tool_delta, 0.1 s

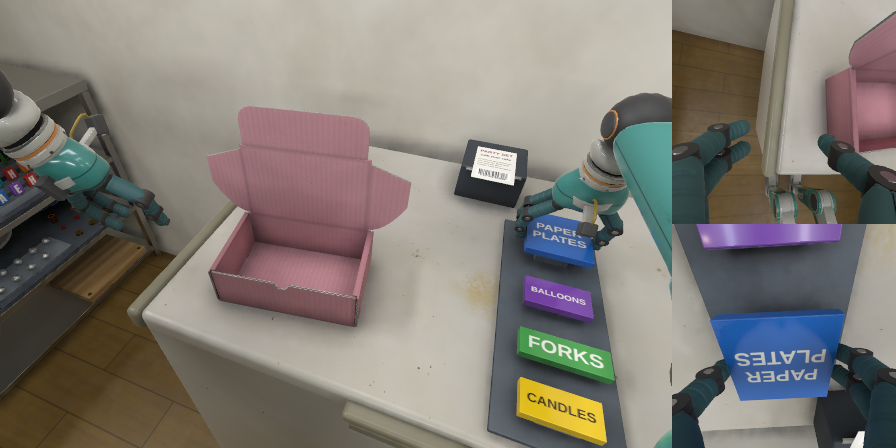R 366 437 454, 8 97 25, -93 -1 36, 94, tips 0 -59 145, 12 53 147, -12 53 147. L -294 371 421, 30 92 23, 93 -23 -30, 66, tips 0 42 146, 12 -41 147, -12 -41 146. Base. Camera 1269, 0 68 74, 100 0 0

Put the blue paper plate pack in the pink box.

R503504466500500500485t500510501i500493500m500492500 L500500500500500500501t500500500i500500500m500500500 B500500500
